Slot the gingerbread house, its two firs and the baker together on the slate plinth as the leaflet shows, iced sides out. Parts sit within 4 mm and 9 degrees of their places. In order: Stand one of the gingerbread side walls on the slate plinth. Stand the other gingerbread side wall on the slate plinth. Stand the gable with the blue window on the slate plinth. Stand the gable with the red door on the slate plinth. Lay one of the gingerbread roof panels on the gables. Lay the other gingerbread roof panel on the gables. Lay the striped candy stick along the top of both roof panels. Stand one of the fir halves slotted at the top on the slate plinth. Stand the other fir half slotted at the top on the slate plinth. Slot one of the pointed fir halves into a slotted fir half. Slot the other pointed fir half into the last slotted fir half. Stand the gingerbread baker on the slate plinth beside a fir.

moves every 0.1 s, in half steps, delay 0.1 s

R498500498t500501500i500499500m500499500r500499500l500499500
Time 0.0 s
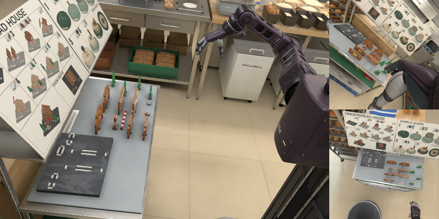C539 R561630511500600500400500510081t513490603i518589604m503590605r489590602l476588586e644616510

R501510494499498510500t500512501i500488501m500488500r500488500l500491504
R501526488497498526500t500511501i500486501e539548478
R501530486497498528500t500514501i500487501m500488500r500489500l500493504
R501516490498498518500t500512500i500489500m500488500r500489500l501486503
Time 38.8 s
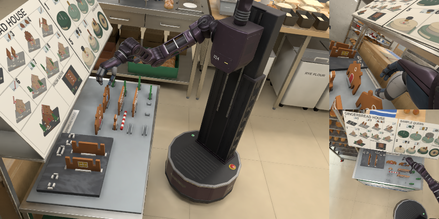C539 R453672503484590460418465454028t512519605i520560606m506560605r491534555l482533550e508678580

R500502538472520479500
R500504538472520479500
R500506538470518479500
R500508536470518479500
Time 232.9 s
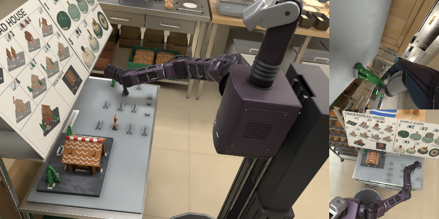C539 R454689550505538592400500505000t513530604i513548606m505537562r492534555l482533550e536643500

Rt501504499i501496498
Rt501508497i501492496m500500498r500500498l501500498
Rt502511496i502489495m500500497
Rt501511496r500500497
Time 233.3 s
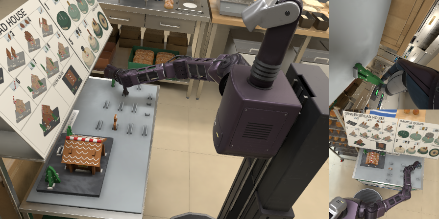C539 R454689550505538592400500505000t513530604i513547605m505537561r492534554l482533549e536643500

R502494498t501511496m500500497l501500498
R502486498i501489496m500500497r500500498
R502480498r500500498l500500498
R502474498
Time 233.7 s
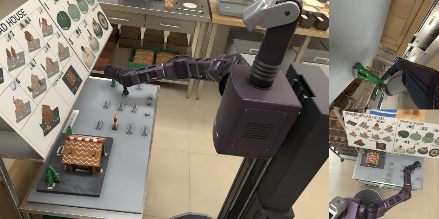C539 R454689550505538592400500505000t513531604i514547605m505537558r492534552l483533547e537643501

R500476498m500500497r500500498l500500498
hold
Rr500500498l500501498
Rm500500498r500501498
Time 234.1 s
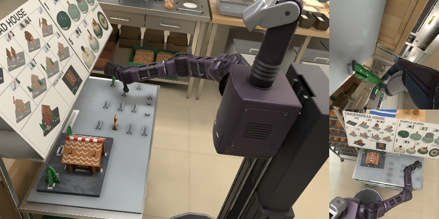C539 R454685550505538592400500505000t513531604i514547605m505537555r492534550l482533545e537641502

R502498498
R503494494502500500500
R503478474506496503500
R501458450510492503500m500501499r499501499l500501499e518482518
R503446436510488503500
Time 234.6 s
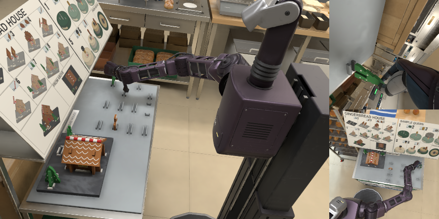C539 R454682548503536593400499504000t513531604i514547605m505537553r492535548l482534544e539640504

R503446436510488501500
R502464458
R500482480504498500500
hold
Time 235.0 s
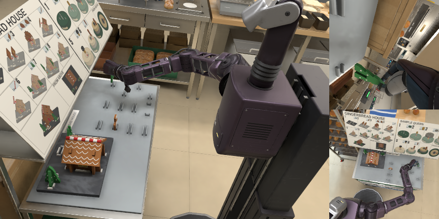C539 R455674538497531595400498497000t513531604i514547605m505538553r491535547l482535543e542637506

hold
hold
B499499502
B496495507
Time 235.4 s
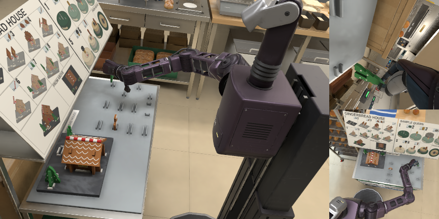C539 R454674538497531595400498498000t513531604i514547605m505538553r491535547l482535543e542637506

B492489515
B488483524
B484478532
B480472539
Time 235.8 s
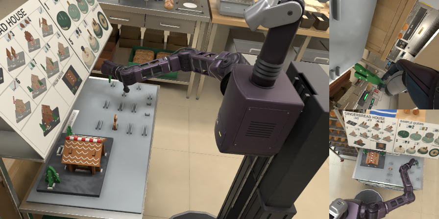C539 R451674536492531595400498493000t513531604i514547605m505538553r491535547l482535543e540637509

B477467546
B474462554
B471457561
B469453566
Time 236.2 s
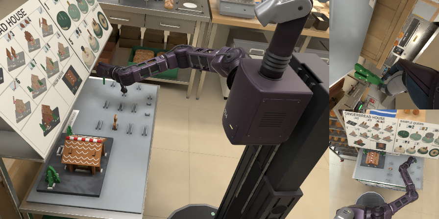C539 R443674530479530593402498479000t513531604i514547605m505538553r491535547l482535543e534637517

B467449570
B465446575
B462443580
B461441583
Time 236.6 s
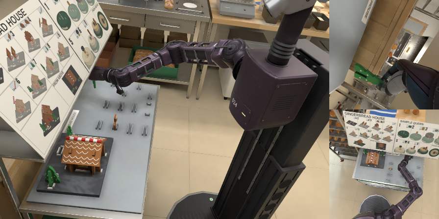C539 R435674521463530588408498461000t513531604i514547605m505538553r491535547l482535543e528637523

B461439584
B460437586
B460438586
B460438586
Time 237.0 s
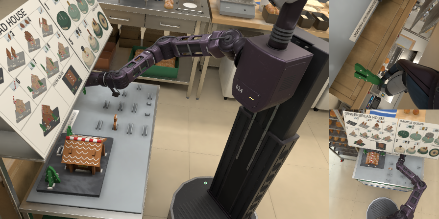C539 R426674506442530576420498440000t513531604i513547605m505538553r491535547l482535543e515637531

B461439585
B461439584
B462442581
B463444578
